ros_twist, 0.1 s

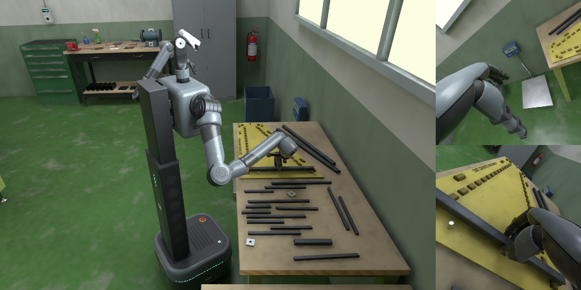R 392 -348 34, 2 2 -100, 54 84 2, 14, tips 16 34 123, 25 64 124, 6 64 124, -14 43 56. L 300 521 346, 6 -1 -100, -98 17 -6, 96, tips 17 13 122, 29 -106 123, 6 -107 125, -18 -107 121. Base. Camera -482 -1261 909, 42 75 -51, 86 -51 -4

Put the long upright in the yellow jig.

right_twist: {linear: {x: -0.004, y: 0.003, z: -0.010}, angular: {x: 0.00, y: 0.00, z: 0.00}}
right_gripper: {position: 0.000}
right_thumb: {thumb_x: 0.000, thumb_y: 0.000, thumb_z: 0.000}
right_index: {index_x: 0.000, index_y: 0.000, index_z: 0.000}
right_middle: {middle_x: 0.000, middle_y: 0.000, middle_z: 0.000}
right_ring: {ring_x: 0.000, ring_y: 0.000, ring_z: 0.000}
left_twist: {linear: {x: 0.005, y: -0.004, z: 0.000}, angular: {x: 0.00, y: 0.00, z: 0.00}}
left_gripper: {position: 0.096}
left_thumb: {thumb_x: 0.000, thumb_y: 0.000, thumb_z: 0.000}
left_index: {index_x: 0.000, index_y: 0.000, index_z: 0.000}
left_middle: {middle_x: 0.000, middle_y: 0.000, middle_z: 0.000}
left_ring: {ring_x: 0.000, ring_y: 0.000, ring_z: 0.000}
cmd_vel: {linear: {x: 0.000, y: 0.000}, angular: {z: 0.00}}
